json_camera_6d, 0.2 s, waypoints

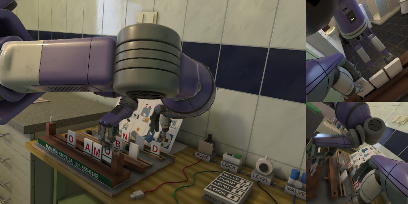R 16 101 775, -22 85 47, -33 -52 79, 35, tips 15 22 124, 24 72 125, 6 72 125, -10 40 66. L -149 141 794, -12 98 18, 65 -6 75, 3, tips 15 -37 125, 24 -56 125, 7 -55 126, -10 -43 56. Base. Camera 446, 11 -97 -21
{"right": {"position": [0.016, 0.101, 0.775], "rotation": [-0.919, -0.015, -0.393, -0.328, -0.521, 0.788], "gripper": 0.035, "thumb": [0.015, 0.022, 0.124], "index": [0.024, 0.072, 0.125], "middle": [0.006, 0.072, 0.125], "ring": [-0.010, 0.040, 0.066]}, "left": {"position": [-0.149, 0.141, 0.794], "rotation": [-0.749, -0.209, 0.629, 0.653, -0.064, 0.755], "gripper": 0.003, "thumb": [0.015, -0.037, 0.125], "index": [0.024, -0.056, 0.125], "middle": [0.007, -0.055, 0.126], "ring": [-0.010, -0.043, 0.056]}, "base": [0.000, 0.000, 0.000]}

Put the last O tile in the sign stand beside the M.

{"right": {"position": [0.016, 0.101, 0.775], "rotation": [-0.919, -0.015, -0.393, -0.328, -0.521, 0.788], "gripper": 0.035, "thumb": [0.015, 0.021, 0.124], "index": [0.024, 0.072, 0.126], "middle": [0.006, 0.072, 0.125], "ring": [-0.010, 0.040, 0.066]}, "left": {"position": [-0.150, 0.150, 0.796], "rotation": [-0.749, -0.201, 0.631, 0.652, -0.057, 0.756], "gripper": 0.000, "thumb": [0.016, -0.054, 0.119], "index": [0.022, -0.048, 0.123], "middle": [0.005, -0.046, 0.122], "ring": [-0.010, -0.043, 0.056]}, "base": [0.000, 0.000, 0.000]}
